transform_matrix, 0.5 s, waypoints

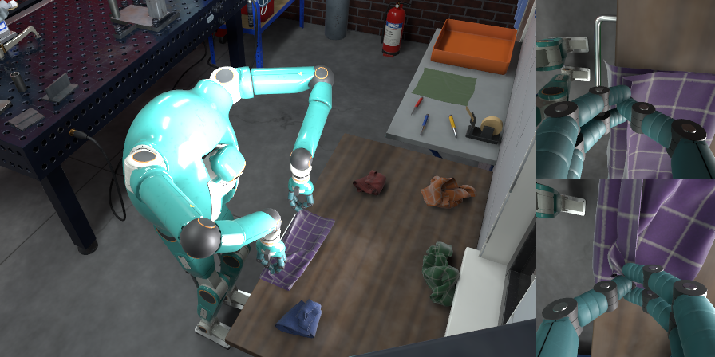R 363 -153 826, 1 0 -100, 98 18 1, 0, tips 0 -3 142, 12 5 146, -12 4 145. L 348 126 826, 0 0 -100, 100 0 0, 0, tips 0 1 142, 12 -4 144, -12 -4 146. Base. Camera 769 -917 2078, -33 63 -70, 90 43 -4
right matrix: -0.182 0.983 0.006 0.363 0.983 0.182 0.003 -0.153 0.001 0.006 -1.000 0.826; gripper: 0.000; thumb: 0.000 -0.003 0.142; index: 0.012 0.005 0.146; middle: -0.012 0.004 0.145
left matrix: 0.001 1.000 0.003 0.348 1.000 -0.001 -0.002 0.126 -0.002 0.003 -1.000 0.826; gripper: 0.000; thumb: 0.000 0.001 0.142; index: 0.012 -0.004 0.144; middle: -0.012 -0.004 0.146
base: 0.000 0.000 0.000

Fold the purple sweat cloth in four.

right matrix: -0.180 0.984 0.003 0.355 0.984 0.180 -0.004 -0.154 -0.004 0.002 -1.000 0.810; thumb: 0.000 0.014 0.132; index: 0.012 -0.011 0.138; middle: -0.012 -0.010 0.138
left matrix: 0.001 1.000 0.001 0.331 1.000 -0.001 0.004 0.129 0.004 0.001 -1.000 0.809; thumb: 0.000 -0.014 0.133; index: 0.012 0.009 0.138; middle: -0.012 0.013 0.137
